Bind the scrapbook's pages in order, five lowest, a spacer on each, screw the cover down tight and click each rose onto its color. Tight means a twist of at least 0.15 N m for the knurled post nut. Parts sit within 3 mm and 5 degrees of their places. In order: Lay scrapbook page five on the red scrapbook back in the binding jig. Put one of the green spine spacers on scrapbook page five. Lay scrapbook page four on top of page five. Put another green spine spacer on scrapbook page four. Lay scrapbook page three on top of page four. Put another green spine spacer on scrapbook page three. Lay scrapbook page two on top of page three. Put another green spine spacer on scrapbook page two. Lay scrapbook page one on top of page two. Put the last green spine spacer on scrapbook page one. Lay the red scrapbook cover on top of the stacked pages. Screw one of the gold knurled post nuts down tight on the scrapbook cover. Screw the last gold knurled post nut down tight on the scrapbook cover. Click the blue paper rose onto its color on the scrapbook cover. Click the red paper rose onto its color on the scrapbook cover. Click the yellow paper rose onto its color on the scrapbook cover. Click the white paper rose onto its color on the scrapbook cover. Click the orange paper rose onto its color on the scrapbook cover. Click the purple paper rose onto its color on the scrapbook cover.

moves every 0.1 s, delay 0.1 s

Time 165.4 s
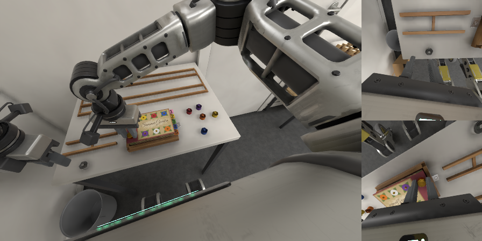C555 R459590293500600500400500508022e524512313 L416586268500600500600500502034e375526209 E483555

R500500500500561500500e497489496
R500500500500548500500
R500500500500524500500
hold
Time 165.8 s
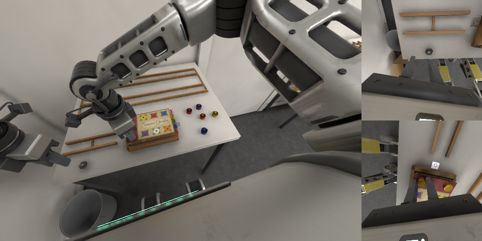C555 R459590293500600500438500579022e524508312 L416586268500600500600500502034e375526210 E483555

hold
R500500500500500500510
R500500500500500500508
hold
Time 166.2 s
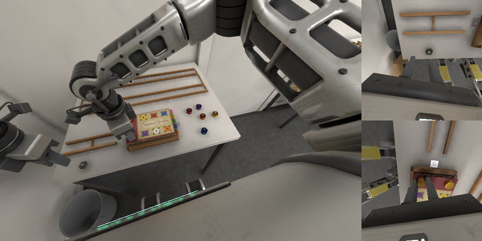C555 R459590293500600500443500582025e523508312 L416586268500600500600500502034e375526209 E483555

hold
R500500500500496500500
R500500500500475500500
R500500500500453500500
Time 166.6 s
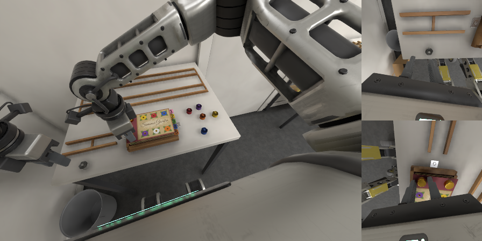C555 R459590293500600500441500581030e523508312 L416586268500600500600500502034e375526209 E483555

R500500500500442500500
R500500500500439500500
R500500500500439500500
R500500500500439500500
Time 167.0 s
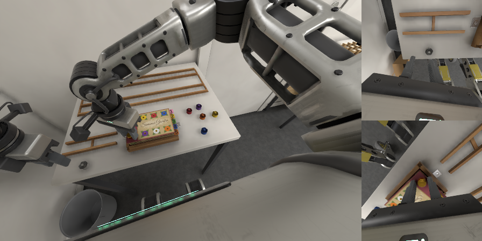C555 R459590293500600499401500516030e524512313 L416586268500600500600500502034e375526209 E483555

R500500500500439500500
R500500501500439500500
R500500500500439500500
R500500500500439500500
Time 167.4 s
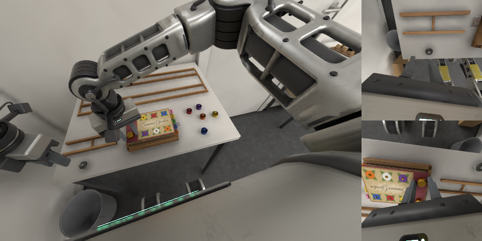C555 R459590293500600500426500433030e525515314 L416586268500600500600500502034e375526209 E483555

R500500500500439500500
R500500500500439500500e502501501
R500500500500439500500
R500500500500439500500
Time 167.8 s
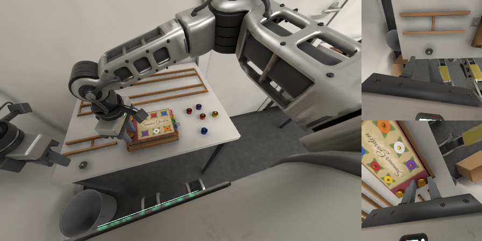C555 R459590293500600500506500400030e525517314 L416586268500600500600500502034e375526209 E483555

R500501500500439500500
R500500500500439500500
R500500500500439500500
R500500500500439500500
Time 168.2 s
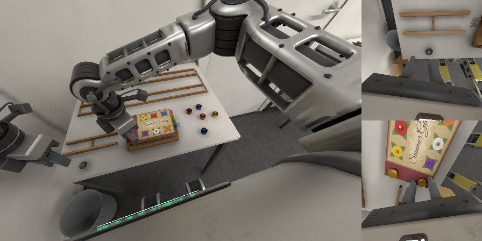C555 R459590293500600500582500442030e526519315 L416586268500600500600500502034e375526209 E483555

R500500500500439500500
R500500500500439500500
R500500500500439499500
R500500500500439499500
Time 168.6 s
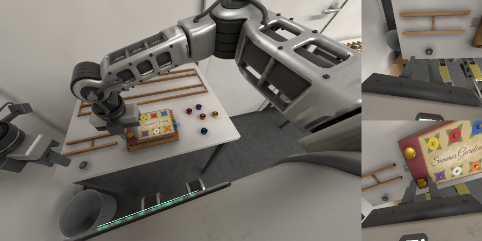C555 R459590293499600500596500528030e526520315 L416586268500600500600500502034e375526210 E483555

R500500500500439500500
R500500500500439500500
R500500500500439500500
R500500500500443500500
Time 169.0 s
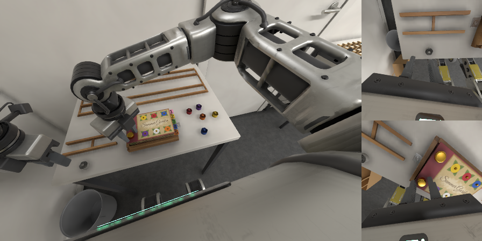C555 R459590293500600500538500593030e526522315 L416586268500600500600500502034e375526210 E483555

R500500500500464500500
R500500500500486500500
hold
hold
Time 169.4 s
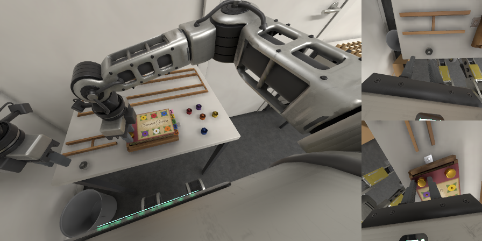C555 R459590293500600500484500599030e527522315 L416586268500600500600500502034e375526210 E483555

R500500500500501500470
hold
hold
hold
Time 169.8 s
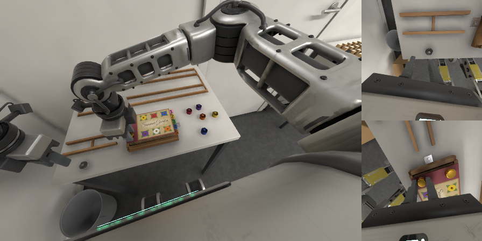C555 R459590293500600500484500599022e527522315 L416586268500600500600500502034e375526210 E483555

R500500500500504500500e498495499
R500500500500525500500e498495499
R500500500500547500500
R500500500500558500500
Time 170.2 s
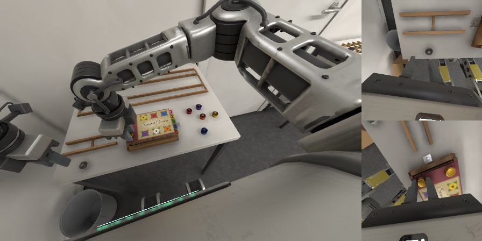C555 R459590293500600500499500600022e526521315 L416586268500600500600500502034e375526210 E483555

R500500500500561500500
R500500500500561500500
R500500500500561500500
R500500500500561500500
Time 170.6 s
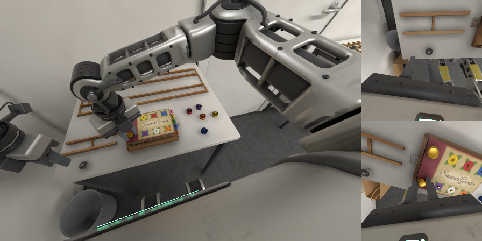C555 R459590293500600500576500565022e526520315 L416586268500600500600500502034e375526210 E483555

R500500500500561500500
R500500500500561500500
R500500500500561500500e499493499
R500500500500561500500
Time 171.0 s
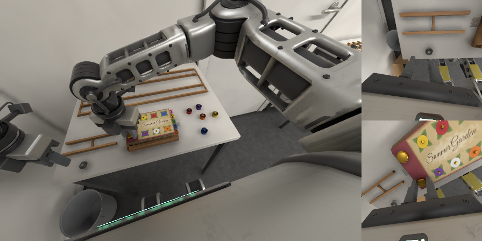C555 R459590293500600500598500481022e526520315 L416586268500600500600500502034e375526209 E483555

R500500500500561500500
R500500500500561500500
R500500500500561500500
R500500500500561500500
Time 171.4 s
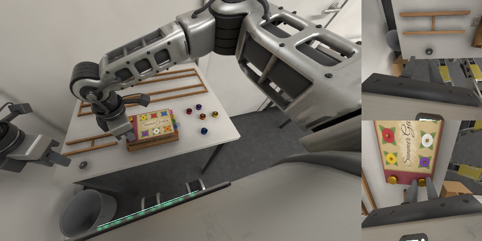C555 R459590293500600500547500412022e525518314 L416586268500600500600500502034e375526209 E483555

R500500500500561500500
R500500500500561500500
R500500500500561500500
R500500500500562500500
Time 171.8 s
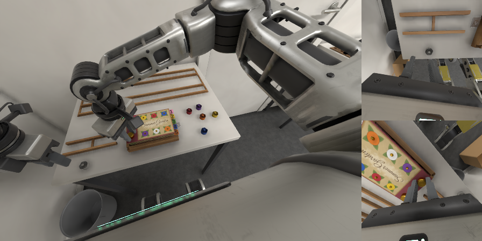C555 R459590293500600500460500408022e525516314 L416586268500600500600500502034e375526210 E483555

R500500500500562500500e498492498
R500500500500561500500
R500500500500561500500
R500500500500561500500
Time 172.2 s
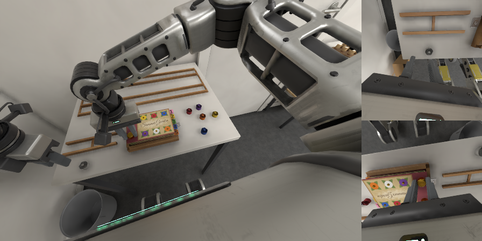C555 R459591293500600500403500475022e525514314 L416586268500600500600500502034e375526210 E483555

R500500500500561500500
R500500500500562500500
R500500500500558500500
R500500500500537500500
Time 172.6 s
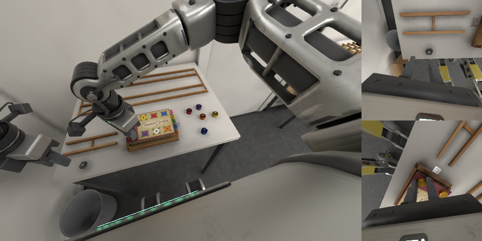C555 R459591293500600500420500559023e524511313 L416586268500600500600500502034e375526210 E483555

R500500500500514500500
hold
hold
R500500500500500500510
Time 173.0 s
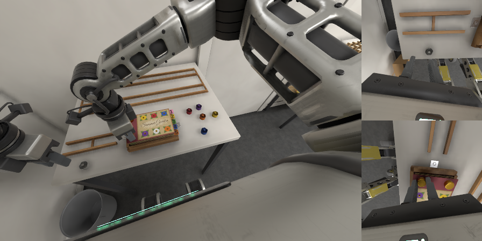C555 R459591293500600500443500582022e524510312 L416586268500600500600500502034e375526210 E483555

R500500500500500500508
hold
hold
R500500500500487500500
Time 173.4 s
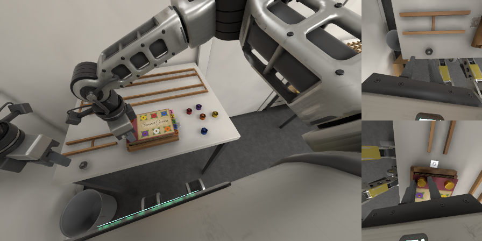C555 R459591293500600500443500582030e524510312 L416586268500600500600500502034e375526210 E483555

R500500500500463500500
R500500500500446500500
R500500500500440500500
R500500500500439500500
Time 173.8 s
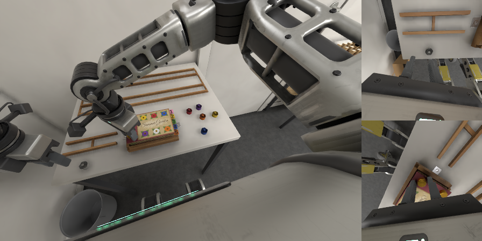C555 R459591293500600500408500538030e524512313 L416586268500600500600500502034e375526209 E483555

R500500500500439500500
R500500500500453500500
R500500500500477500500
hold
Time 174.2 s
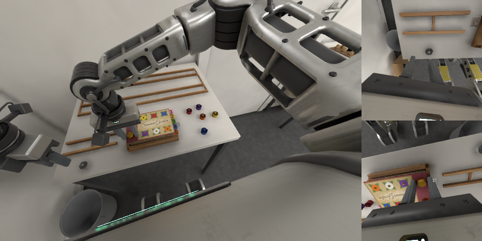C555 R459591293500600500406500465030e525515314 L416586268500600500600500502034e375526209 E483555

R500500500500499500500
hold
hold
R500500500500500500470
hold
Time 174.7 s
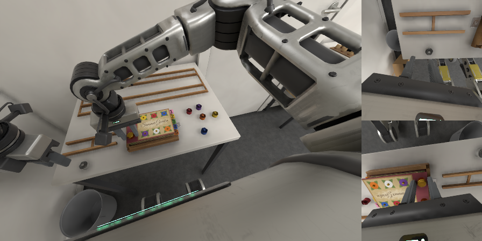C555 R459591293500600500407500463030e525515314 L416586268500600500600500502034e375526209 E483555

hold
hold
R500500500500514500500e499496499
R500500500500538500500
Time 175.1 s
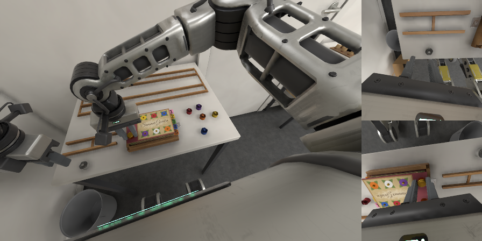C555 R459591293500600500407500464022e525515314 L416586268500600500600500502034e375526209 E483555

R500500500500555500500
R500500500500481500500
hold
hold
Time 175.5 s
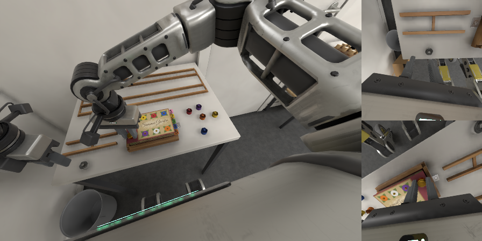C555 R459591293500600500401500484021e524513313 L416586268500600500600500502034e375526210 E483555

hold
hold
R500500500500518500500
R500500500500535500500
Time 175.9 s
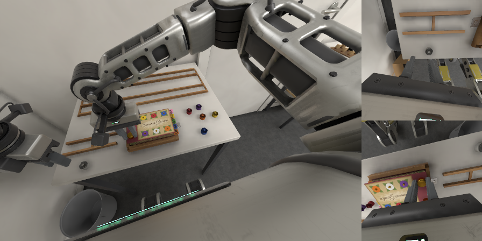C555 R459591293500600500404500473021e525514314 L416586268500600500600500502034e375526210 E483555

R500500500500543500500
R500500500500543500500
R500500501500543500500
R500500501501544500500
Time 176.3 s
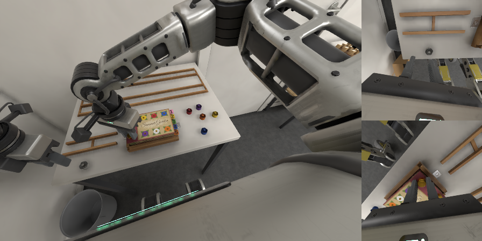C555 R459591293500600500406500533023e524513313 L416586268500600500600500502034e375526210 E483555

R500500500501544500500
R500500500500540500500
R500500500500525500500
R500500500500510500510
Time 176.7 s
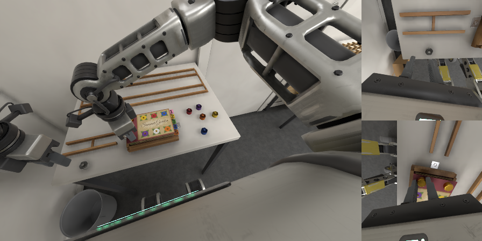C555 R459591293500600500440500580022e524511313 L416586268500600500600500502034e375526210 E483555

hold
hold
hold
R500498500
R504491501
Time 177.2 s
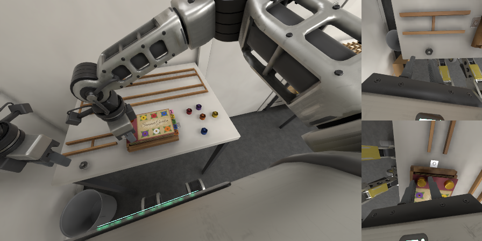C555 R459591293500600500443500582032e524511312 L416586268500600500600500502034e375526210 E483555

R512485502
R527489504500501500503
R542497507500502500500
R550501508500502500500e544490509
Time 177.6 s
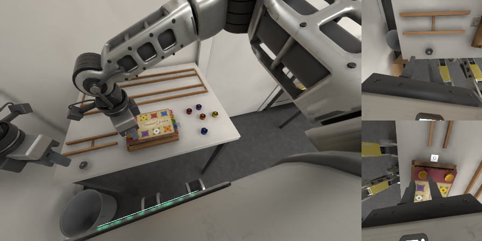C555 R465586294500600501443499582035e530507314 L416586268500600500600500502034e375526210 E483555

R552501508500502500500e547489506
R552501508499502499500
R552502509499502499500
R553502509500502499500
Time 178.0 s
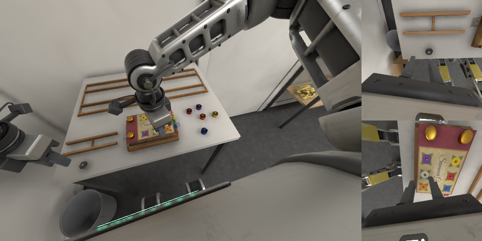C555 R486587298500600500446499584035e550503318 L416586268500600500600500502034e375526210 E483555

R553501508500502500500
R551501508
R549501508500502499500
R542501506e543502484
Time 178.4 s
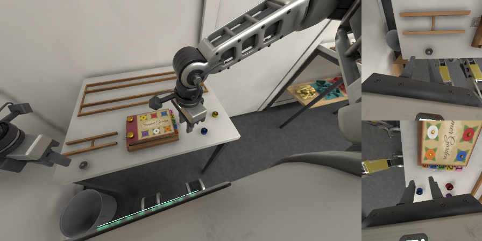C555 R509587302499600500448500585035e574504315 L416586268500600500600500502034e375526209 E483555

R533501505e534501485
R522501504500501500500
R513501502
R506500501
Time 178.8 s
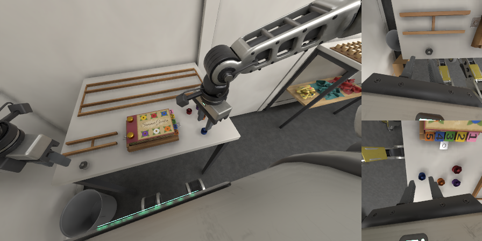C555 R523588304499600500450500586035e590505309 L416586268500600500600500502034e375526209 E483555

hold
hold
hold
R500510501
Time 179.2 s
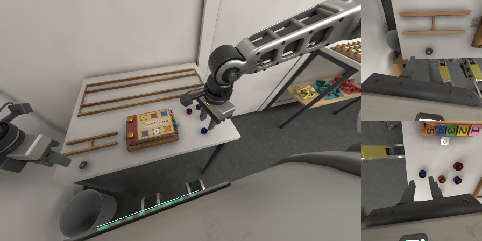C555 R525588305500600500450500587035e592505308 L416586268500600500600500502034e375526209 E483555

R500519502e495514506
R500527502500500499500e498525508
R500530501e500532507
R500527501
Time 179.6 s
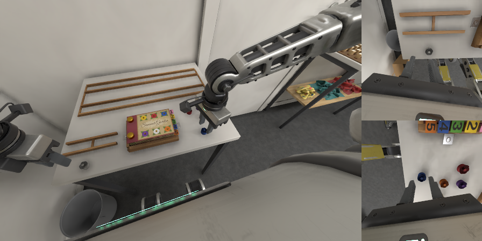C555 R525596305501600500450500586035e591511310 L416586268500600500600500502034e375526210 E483555

R500519501
R500510500
hold
hold
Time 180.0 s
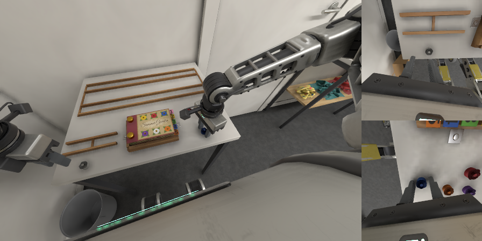C555 R525603305501600500450500587035e590518312 L416586268500600500600500502034e375526209 E483555

R500499500500500500465
hold
R500500500
hold
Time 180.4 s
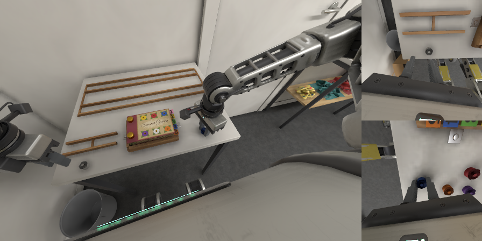C555 R525603305501600500450500587023e590518312 L416586268500600500600500502034e375526209 E483555

R500498500
R500488500
R497478501
R485473505
R471473510
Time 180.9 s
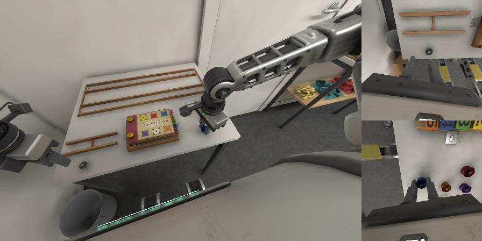C555 R524598306500600500450500587023e591516311 L416586268500600500600500502034e375526210 E483555

R459477514e462485515
R453482516e456488515
R450484517e454490512
R451485517
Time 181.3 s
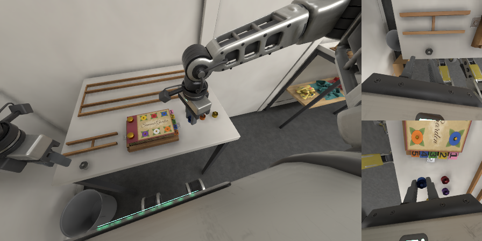C555 R509589311501600500450500587023e576511316 L416586268500600500600500502034e375526210 E483555

R456485515
R463488512
R474492509
R483495506
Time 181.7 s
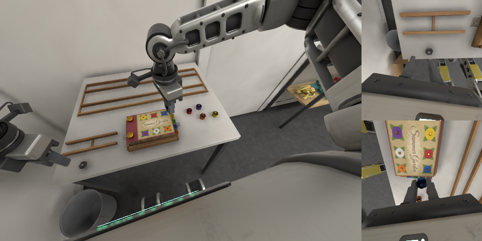C555 R490582317501600500450501587023e559508319 L416586268500600500600500502034e375526210 E483555

R492497503
hold
hold
hold
hold
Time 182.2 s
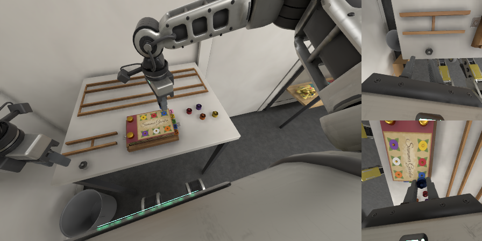C555 R485581318501600500450500586023e555508319 L416586268500600500600500502034e375526209 E483555

R500509501
R500518501
R500521500
R499517500
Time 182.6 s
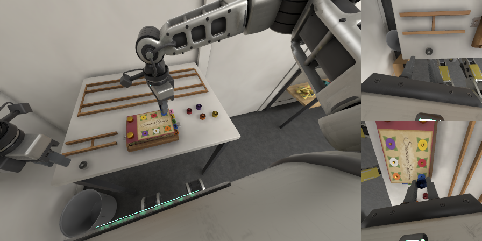C555 R485586319501600500450500587023e554510319 L416586268500600500600500502034e375526209 E483555

R500513499
R500509500
R500506500
R500507500
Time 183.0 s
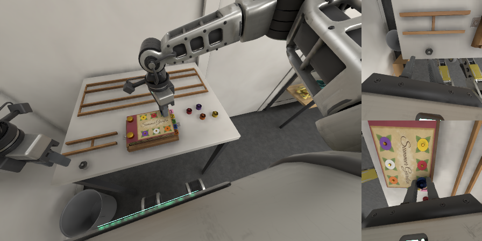C555 R485590319501600500450500587023e553513320 L416586268500600500600500502034e375526210 E483555

hold
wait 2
R500503500500500500511
R500501500
hold
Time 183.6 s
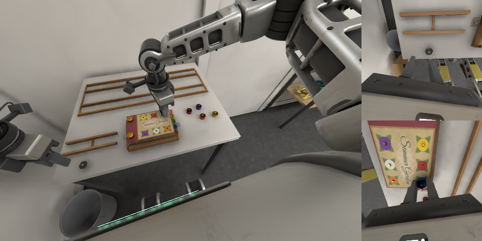C555 R485590319501600501450500587026e553513320 L416586268500600500600500502034e375526210 E483555

R500497500
R500489500
R503482501
R515483507
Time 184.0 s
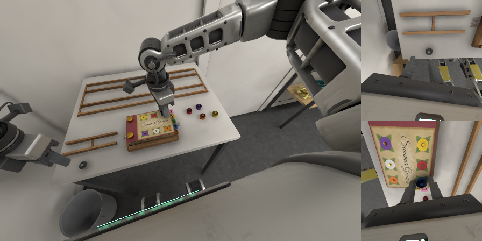C555 R485589318501600500450500587034e554512320 L416586268500600500600500502034e375526209 E483555

R529489513
R539495517
R541498518
R537500516
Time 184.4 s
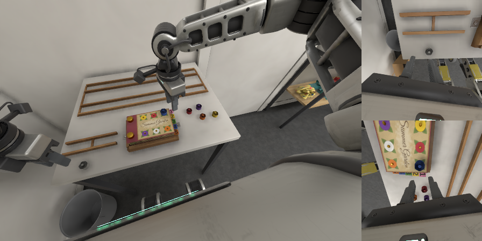C555 R496584323500600501450500587034e565510319 L416586268500600500600500502034e375526209 E483555

R531500513
R523500509500500500500e519498494
R516500506
R508500504
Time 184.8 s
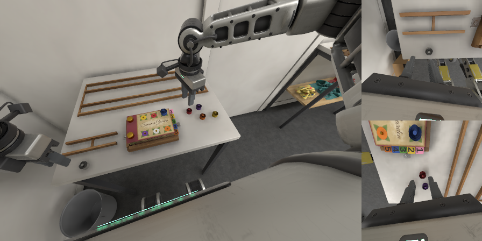C555 R509584329500600500450500586034e577510316 L416586268500600500600500502034e375526209 E483555

hold
hold
hold
R499511500
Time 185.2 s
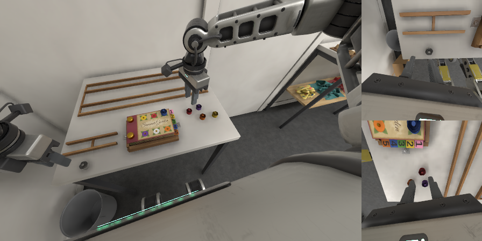C555 R511584330500600500450500587034e579510315 L416586268500600500600500502034e375526210 E483555

R499523501
R499534501
R499538501
R500534500
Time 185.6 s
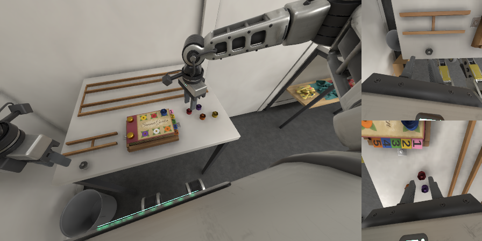C555 R511595331500600500450500587034e578514317 L416586268500600500600500502034e375526210 E483555

R500524500
R500513500
hold
hold
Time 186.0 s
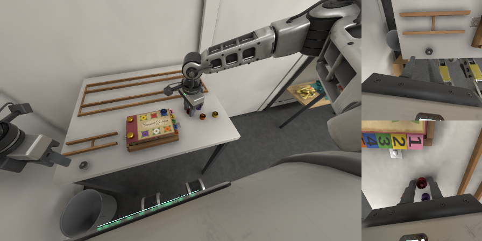C555 R511604331500600500450500587034e576520318 L416586268500600500600500502034e375526210 E483555

R500499500500500500466
hold
hold
hold
